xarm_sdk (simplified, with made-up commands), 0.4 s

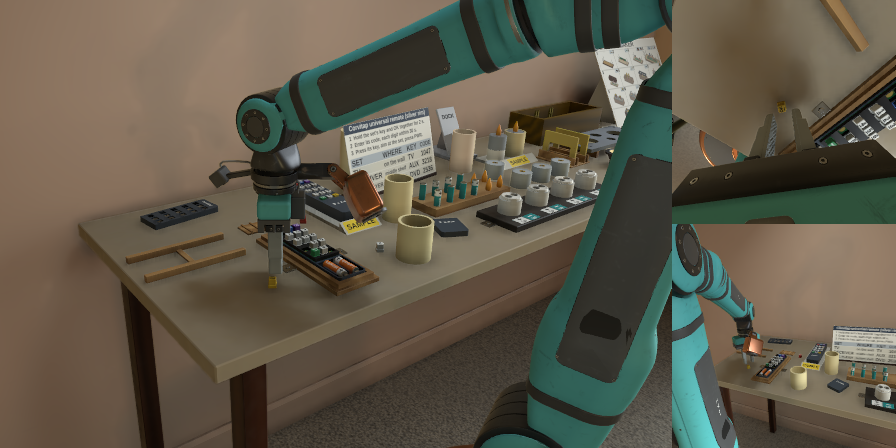R 381 278 44, 0 0 -100, 96 -27 1, 23. Camera -440 479 470, 86 -31 -39, -33 -94 3
arm.set_servo_cartesian([381.3, 277.6, 44.0, 179.7, 0.1, 74.1])
arm.set_gripper_position(178)

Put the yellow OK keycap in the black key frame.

arm.set_servo_cartesian([380.3, 281.4, 37.0, 180.0, -0.1, 73.0])
